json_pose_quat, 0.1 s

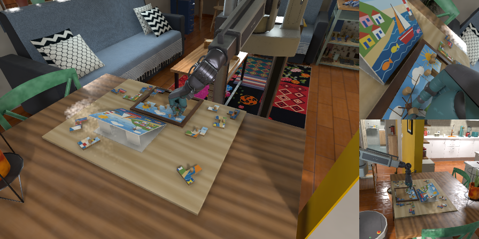R 566 -200 46, -1 4 -100, -12 -99 -4, 0, tips 15 40 122, 19 62 122, 6 37 87, -9 31 78, -19 32 70. Base. Camera 1240 93 596, -72 -31 -63, -39 92 0
{"arm": {"position": [0.566, -0.200, 0.046], "rotation": [0.018, -0.998, 0.061, 0.007], "gripper": 0.000, "thumb": [0.015, 0.040, 0.122], "index": [0.019, 0.062, 0.122], "middle": [0.006, 0.037, 0.087], "ring": [-0.009, 0.031, 0.078], "little": [-0.019, 0.032, 0.070]}, "base": [0.000, 0.000, 0.000]}

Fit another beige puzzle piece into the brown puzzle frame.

{"arm": {"position": [0.566, -0.200, 0.044], "thumb": [0.015, 0.046, 0.120], "index": [0.019, 0.059, 0.121], "middle": [0.006, 0.036, 0.087], "ring": [-0.008, 0.031, 0.078], "little": [-0.018, 0.032, 0.071]}}
